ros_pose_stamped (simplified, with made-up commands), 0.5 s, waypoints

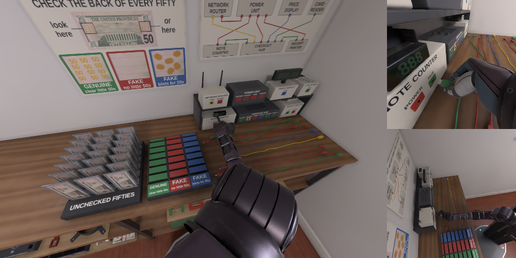R 306 -665 42, 50 -41 -76, -64 -77 0, 4, tips 12 27 105, 13 50 105, 5 38 53, -8 36 47, -18 35 43. Base. Head -52 45. Camera 99 -67 624, 44 -56 -71, -79 -61 0
pose: {position: {x: 0.3062, y: -0.6652, z: 0.0423}, orientation: {x: 0.884, y: -0.318, z: 0.323, w: 0.117}}
gripper: {position: 0.0038}
thumb: {thumb_x: 0.0121, thumb_y: 0.0274, thumb_z: 0.1045}
index: {index_x: 0.0131, index_y: 0.0501, index_z: 0.1054}
middle: {middle_x: 0.0053, middle_y: 0.0376, middle_z: 0.0529}
ring: {ring_x: -0.0082, ring_y: 0.0358, ring_z: 0.0473}
little: {little_x: -0.0182, little_y: 0.0348, little_z: 0.0427}
base: {forward: 0.0000, left: 0.0000, turn_left: 0.000}
head: {pan: -0.908, tilt: 0.784}

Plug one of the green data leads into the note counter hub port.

pose: {position: {x: 0.3105, y: -0.6656, z: 0.0425}, orientation: {x: 0.892, y: -0.331, z: 0.286, w: 0.110}}
gripper: {position: 0.0000}
thumb: {thumb_x: 0.0148, thumb_y: 0.0481, thumb_z: 0.0969}
index: {index_x: 0.0172, index_y: 0.0292, index_z: 0.0964}
middle: {middle_x: 0.0053, middle_y: 0.0376, middle_z: 0.0527}
ring: {ring_x: -0.0083, ring_y: 0.0351, ring_z: 0.0479}
little: {little_x: -0.0180, little_y: 0.0348, little_z: 0.0426}
base: {forward: 0.0001, left: 0.0001, turn_left: 0.000}
head: {pan: -0.906, tilt: 0.784}
